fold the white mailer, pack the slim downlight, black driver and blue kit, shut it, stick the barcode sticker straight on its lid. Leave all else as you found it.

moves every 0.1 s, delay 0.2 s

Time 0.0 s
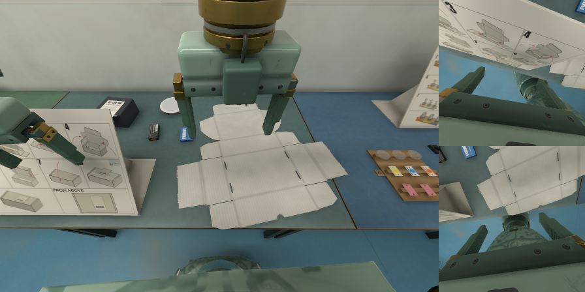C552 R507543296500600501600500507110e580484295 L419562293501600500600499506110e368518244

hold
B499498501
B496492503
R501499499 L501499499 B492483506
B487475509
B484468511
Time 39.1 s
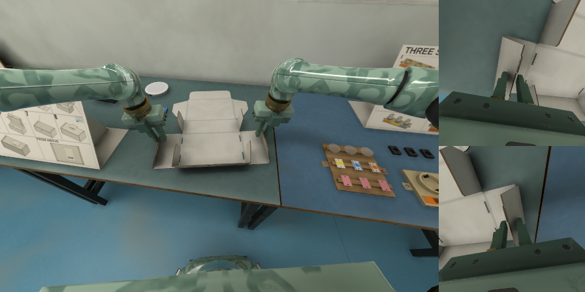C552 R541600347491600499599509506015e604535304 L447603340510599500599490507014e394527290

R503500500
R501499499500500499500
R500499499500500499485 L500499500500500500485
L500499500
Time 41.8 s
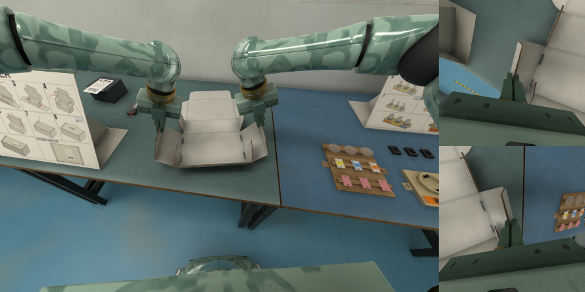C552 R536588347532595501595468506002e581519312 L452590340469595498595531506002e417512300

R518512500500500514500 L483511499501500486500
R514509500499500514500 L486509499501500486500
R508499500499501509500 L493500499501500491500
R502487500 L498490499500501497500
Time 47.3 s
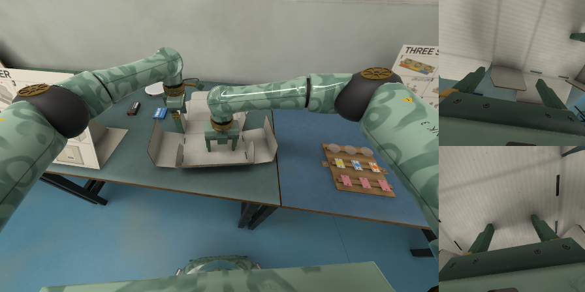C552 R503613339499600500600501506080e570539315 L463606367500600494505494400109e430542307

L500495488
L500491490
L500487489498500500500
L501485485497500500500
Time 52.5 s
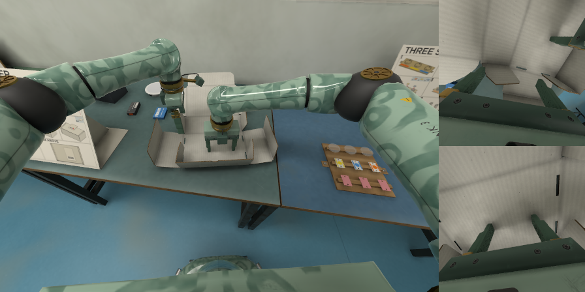C552 R503613339499600500600501506080e570539315 L465598358501600492514492401109e423538306

L501496479495500499500
L500498478494500499500
L501500478494500499500
L500503478494500500500
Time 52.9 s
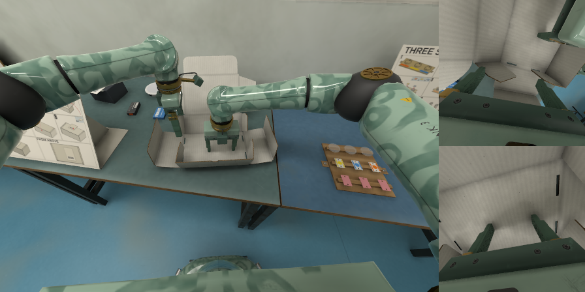C552 R503613339499600500600501506080e570539316 L465594351501599490514490401108e418534304

L500505477494501500500
L500507479
L500509482497500499494
L500511487499499500500
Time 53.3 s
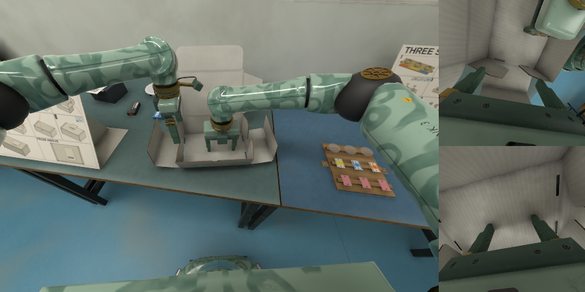C552 R503613339499600501600501506080e570539316 L466594342502599486513486402108e413533303

L500511491501500500487
L500510497502499500500
L500507501502499500487
L499508503502498501500
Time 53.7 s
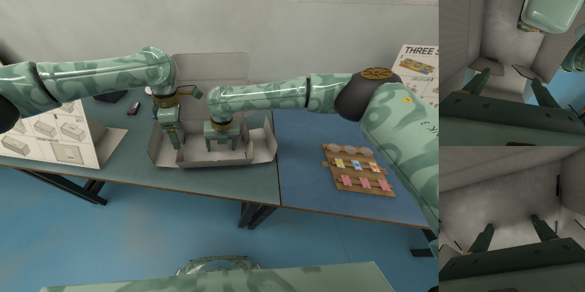C552 R503613339499600501600501506080e570539316 L466596338502599489514489402088e409534301

L499507503503498501491
L499508503504498501500
L499508503505498501500
hold
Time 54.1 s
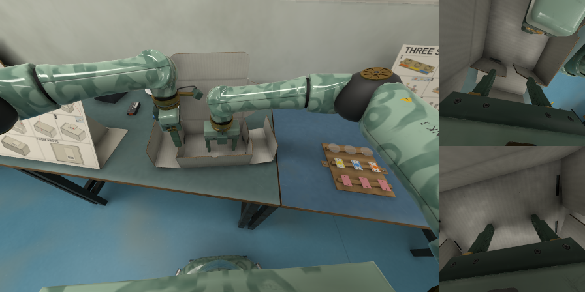C552 R503613339499600501600501506080e570539316 L466597339501600494517494402066e409534301

hold
hold
R500493499
R500477499
R500460501
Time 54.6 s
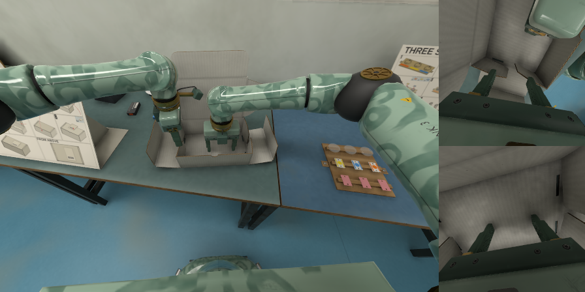C552 R503613339499600501600501506080e570539316 L466597340501600498518498402065e408534300

R500451501500500500509
R500449501
R502450501499500501518
R511456501498500506500
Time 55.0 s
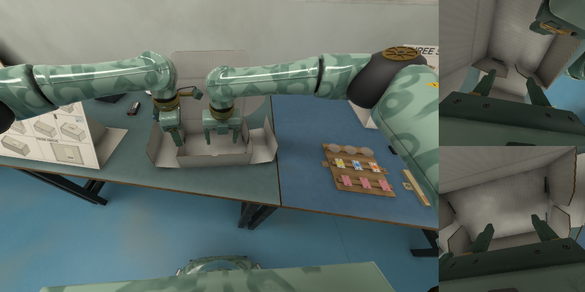C552 R503599339499600501600501506080e571530315 L466597340501600499518499402065e408534300

R523464502498500512510
R535480502499500516500
R543494502499500516500
R546501503498500516500
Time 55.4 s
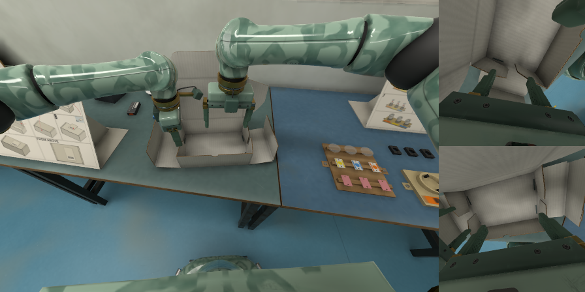C552 R508580339490600499599510506108e581521312 L466597340501600499518499402065e408534300

R547502503498500516500
R547502502498500516500
R545504502498500516500
R538515503498501516500
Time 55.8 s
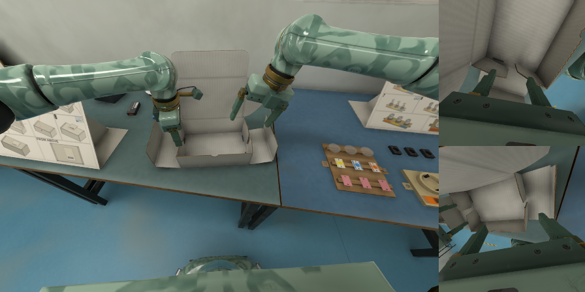C552 R527578340466594498594534506108e607529302 L466597340500600499518499402065e408534300

R528528504499501516500
R512536504499500516500
R500538504499500515500
R495534503499500509500
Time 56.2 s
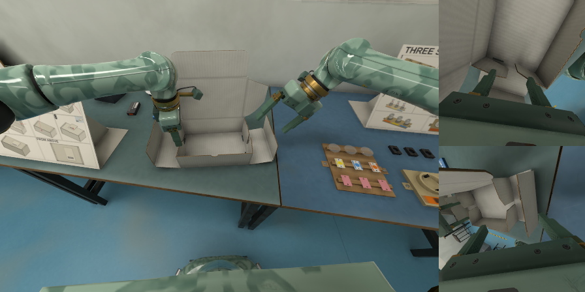C552 R544584342444583497583556505108e622539289 L466597340500600499518499402065e408534300

R495529502
R496522502
R497516501
R499508501
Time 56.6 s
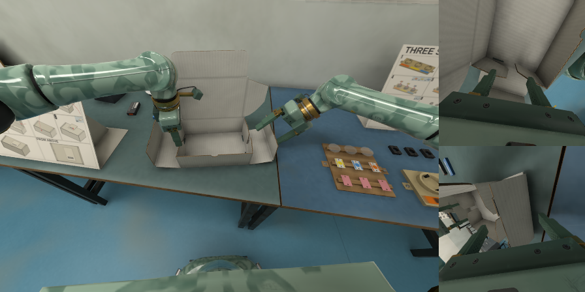C552 R543598343433574495574567505108e622549287 L466597340500600499518499402065e408534300

hold
hold
hold
hold
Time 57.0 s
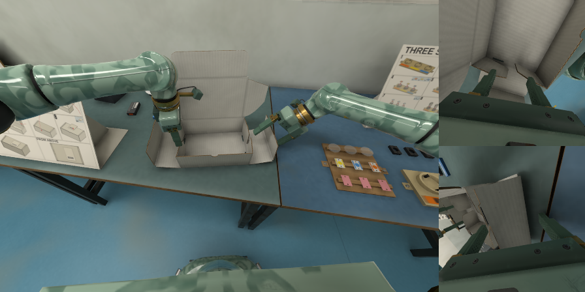C552 R543602344433574496574567504108e621551288 L466597340500600499518499402065e408534300

hold
R499501501
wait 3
R488500500
R477498499
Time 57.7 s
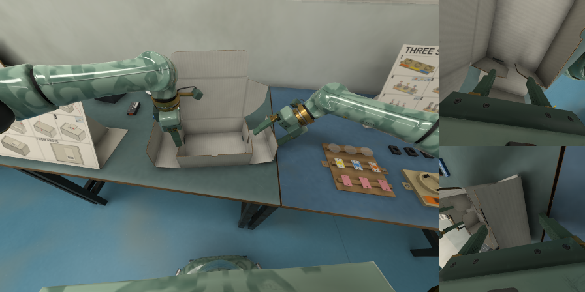C552 R542603344433574496574567504108e621551288 L466597340500600499518499402065e408534300

R475492499
R481484500500500501500e495492507
R483477500500500504500
R482474500500500506500
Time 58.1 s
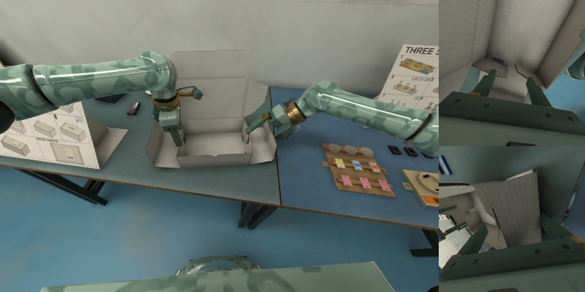C552 R535600344433574496574567504108e619551291 L466597340500600499518499402065e408534300

R480477500500500506500
R478482500500500505500
R477488499499500504500
R478494499500500503469
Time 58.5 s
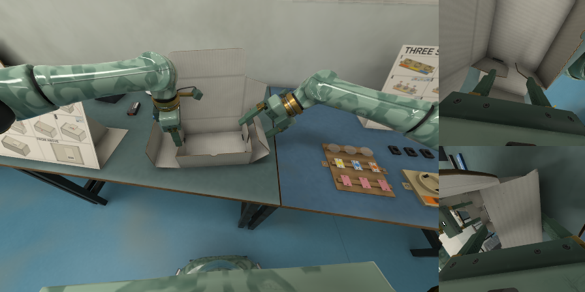C552 R527591343428570496569572504109e617548293 L466597340500600499518499402065e408534300

R486505500500500499500
R496513500500500493476
R500513500501500489500
R500510500501500487494
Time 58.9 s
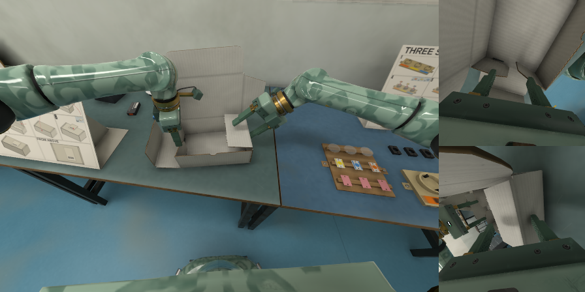C552 R521590343429570495570572504070e614549296 L466597340500600499518499402065e408534300

R499508500501500485500
R499509500501500483493
R500509501501500482500
R499510501500500483500e480483514
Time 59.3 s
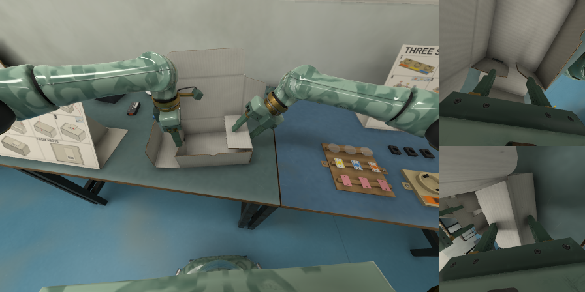C552 R521594343445583497583555505058e610545300 L466597340500600499518499402065e408534300

R499510501501500484497
R499512501501499484494
R499517501501499483500
R499521500501500482496
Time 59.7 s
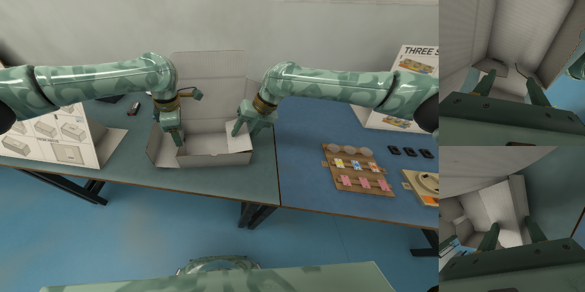C552 R521598343467595498594533506052e601538306 L466597340500600499518499402065e408534300

R500523500501500482500
R500524500501500483495
R501520501501500490500
R501517500500500497481
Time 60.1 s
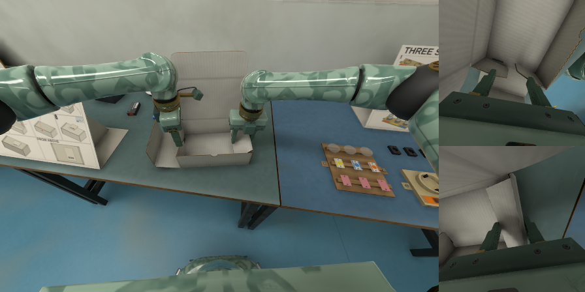C552 R522607343494600499600506506045e589535312 L466597340500600499518499402065e408534300

R504512500
R500500501500500500490 L500500501500500500500
R499498501500500499490 L499500501
R498498500500500499490
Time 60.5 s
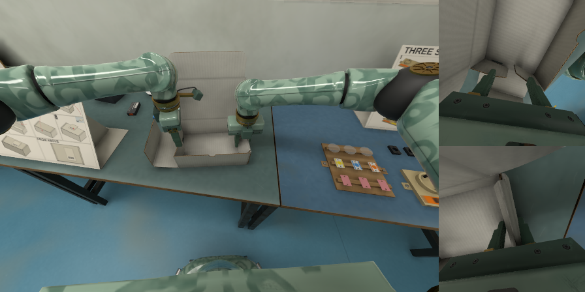C552 R523611343499600500600501506022e585536313 L466597340500600499518499402066e408534300

R500499499
hold
hold
R500500500500500500496
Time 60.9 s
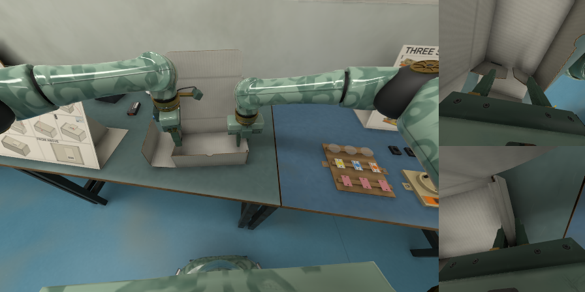C552 R522610343500600500600500506014e585535313 L466597340500600499518499402066e408534300

hold
hold
hold
hold
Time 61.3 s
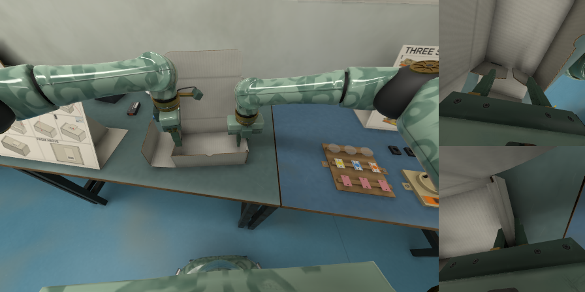C552 R522610343500600500600500506012e585535313 L466597340500600499518499402066e408534300

hold
hold
hold
hold
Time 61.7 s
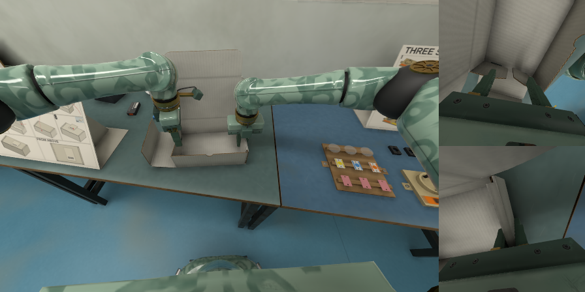C552 R522610343500600500600500506012e585535313 L466597340500600499518499402066e408534300

hold
R500502499500500500494
R500503499500500500494
R500503500
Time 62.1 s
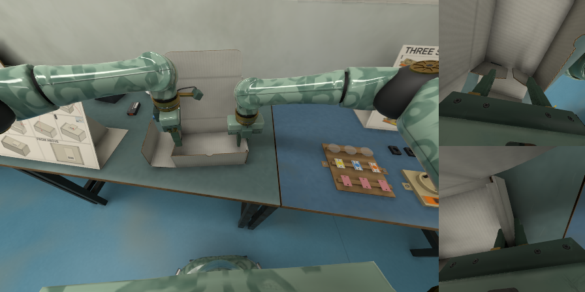C552 R522610343500600500600500506010e585535313 L466597340500600499518499402066e408534300

hold
hold
hold
hold
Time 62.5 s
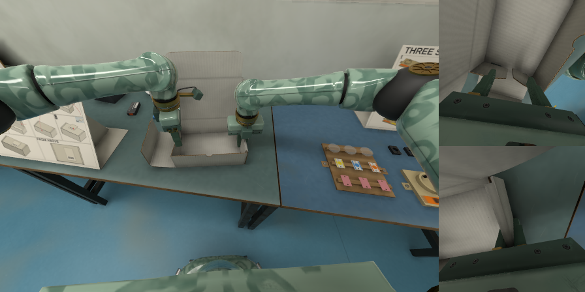C552 R522611343499600500600501506008e585536313 L466597340500600499518499402066e408534300

L500501499
hold
hold
R500501501506500499500
R500501503512499500500
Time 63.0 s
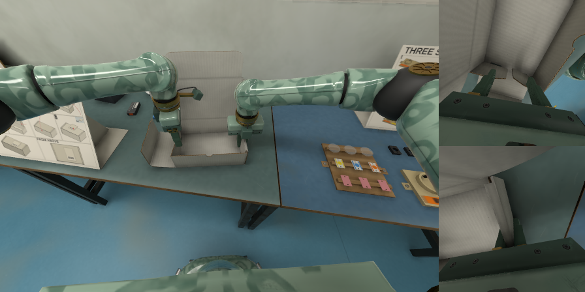C552 R522611343499600500600501506008e585536313 L466597340500600499518499402066e408534300

R500500504516499500504
R500500504517500500500
R500499504516500500500
R500499505516500500506
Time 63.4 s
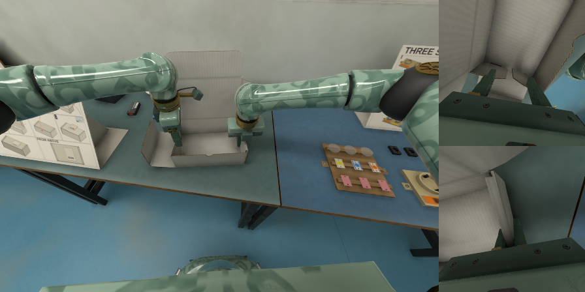C552 R522611344498599513600501506009e588536312 L466597340500600499518499402066e408534300

R500498505517500500500
R500499504515501500507
R500502502510501500500
R500507501505501499509
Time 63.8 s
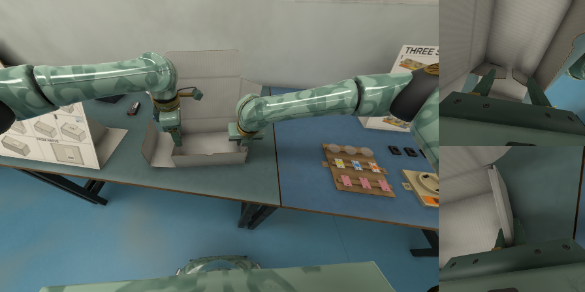C552 R522611346497594534600501507009e591536311 L466597340500600499518499402066e408534300

R500511501
R501513500 L500500500
R501514500
R501515500
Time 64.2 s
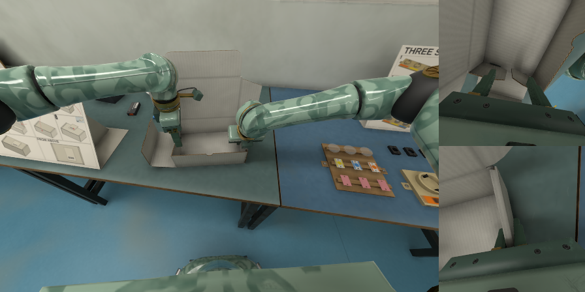C552 R522611347496591541600501507010e591537311 L466598340500600499518499402066e408534300

R501516500
R501516500
hold
hold
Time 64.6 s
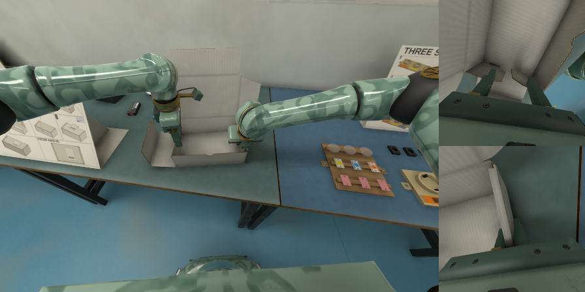C552 R522612347497592540600501506010e591537311 L466598340500600499518499402066e408534300

hold
hold
hold
L500500502
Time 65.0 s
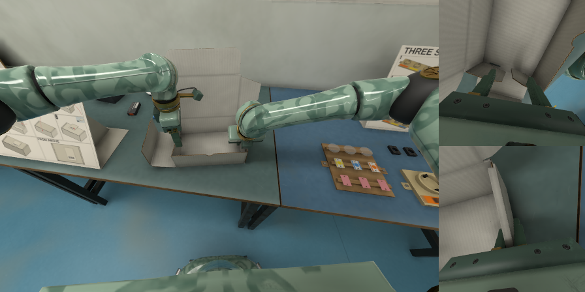C552 R522612347497592540600501506010e591537311 L466598340500600499518499402066e408534300

L500500503
hold
hold
hold
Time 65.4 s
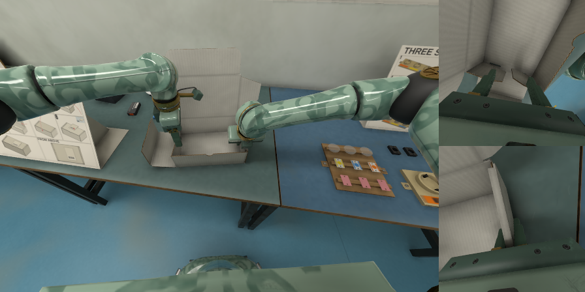C552 R522612347497592540600501506010e591537311 L466598340500600499518499402066e408534301

hold
hold
hold
R500510501503500499490 L501488500
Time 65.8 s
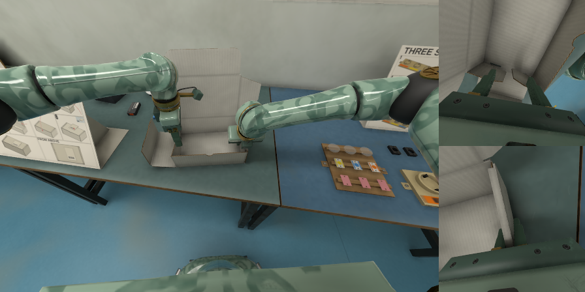C552 R522612347497592540600501506010e591537311 L466598340500600499518499402066e408534300

R500505501 L502475498
R500501501 L501464493
R500498501 L500460488500499500514
R500498501 L500472489498493499500
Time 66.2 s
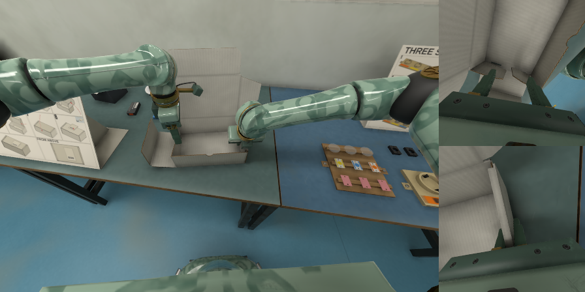C552 R522612346497592540600501506009e591537311 L467592339500600499518499402066e408531300

R501499499 L501488493496487497514
R505500497500502500500 L501497496495484496500
R510500495 L501497497496484496514
R515500492501503499500 L502496496496484496500
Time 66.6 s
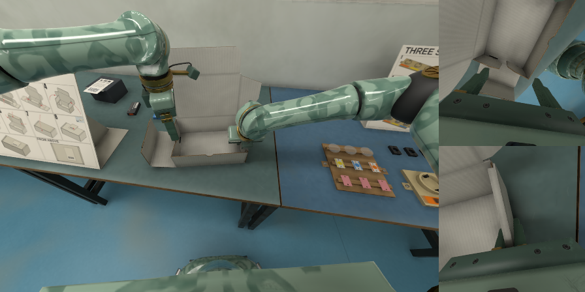C552 R522611346497591542600500506009e591536311 L467581335503600497528496404094e406523298

R519500490501504499500 L502497496496484497500
R522500488500504499500 L502498497496484496500
R524500487500505499500 L503498499496484496500
R525500486500505499500 L504499501496483496500
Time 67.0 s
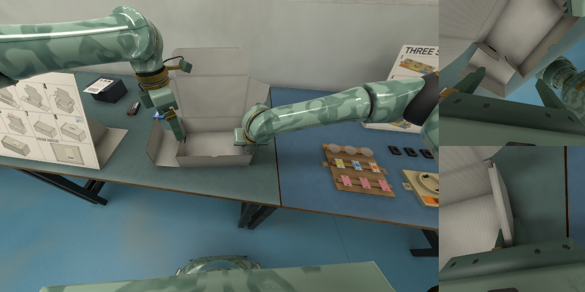C552 R528611343499591543600501502009e596536309 L468579334510599492550488414108e405521297

R526500486500505499500e517495490 L504500502496483496500
R526500486500505499500 L503501503497484496500
R524500486500505499500 L503501503497484496500
R522500488500505499500 L503501503496484497500
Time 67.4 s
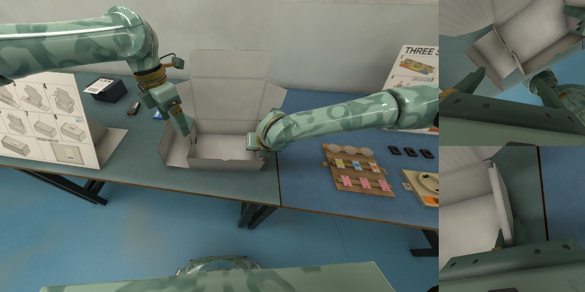C552 R539611337502591542600501494009e604535304 L469579334518598490569480430108e403521296

R520500490500504499500 L503501503496484496500
R516500491500504499500 L503501503496484496500
R512500493 L503501503496484496500
R507503496 L503501503497484496500
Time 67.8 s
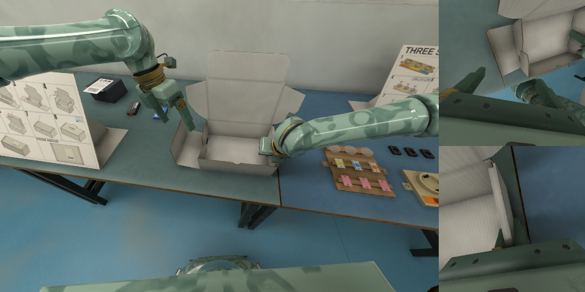C552 R548611332505591542599501487009e612534299 L470579336526596490582473449108e402522295

R502505498 L503501504497484496500
R501505499 L503501504496484496500
L503501504496485496500
L502500502498490498500
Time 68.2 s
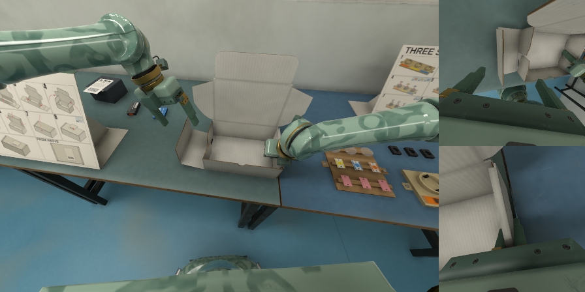C552 R551611331506591541599501485009e615535297 L472580338533594492590466472108e401523294

R501504499502501499500
hold
hold
R500504499502500499500
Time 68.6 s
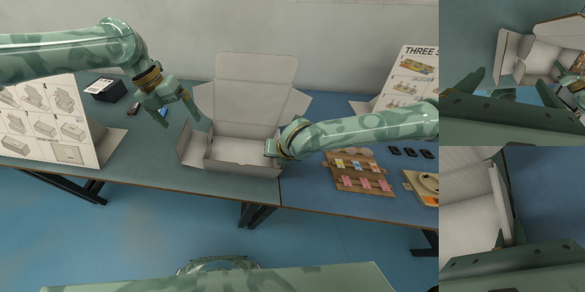C552 R551611331506591540599501485009e615535297 L472580339537593494592462487108e400523294

hold
L500499498
hold
hold
hold
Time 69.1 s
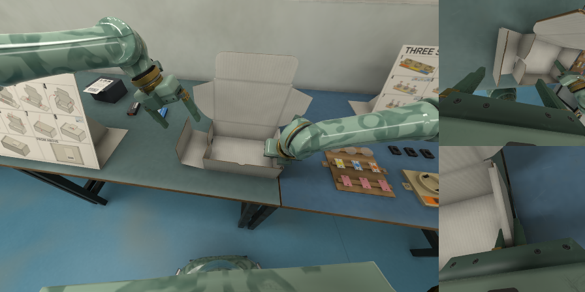C552 R551611331506591540599501485009e615535297 L472580338537593494592462487108e400523294

L499510501499500495500
L498520503499500490500
L498525504499500488500
L501525503499500488500
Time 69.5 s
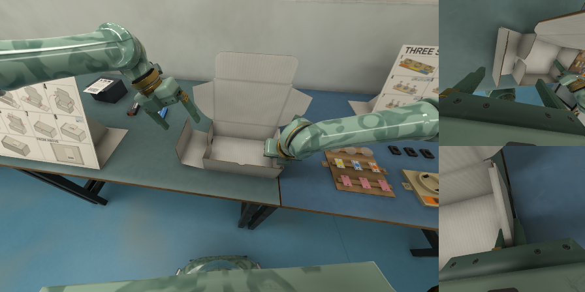C552 R551611331506591540599501485009e615535297 L472583339541591493590458487108e399525294

L504525502498500488500
L505525501498500488500
L506524500499500488500
L506523498499500489500e499522496
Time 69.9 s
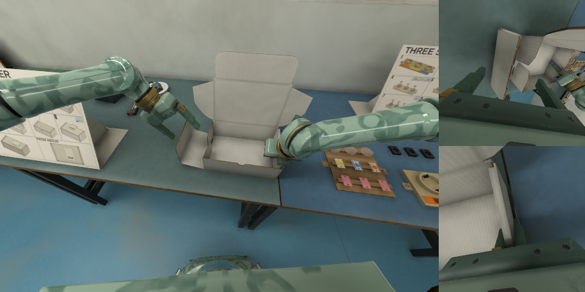C552 R551611331506591540599501485009e615535296 L473594340557582491581443488108e395537292

L505519499
L506515499499500498500
L514508497
L522500495
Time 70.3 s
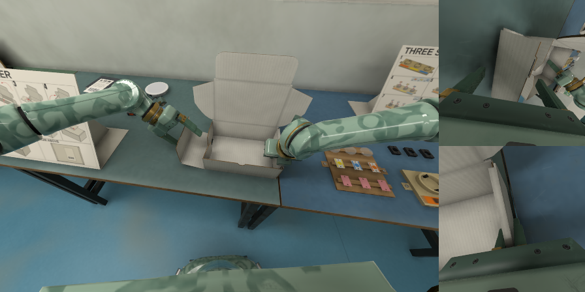C552 R551612331506591540599501485009e615535297 L475604340566574490574433489108e395547291

L522491496
L518483497
L516476497500500497500
L517473496500500494500
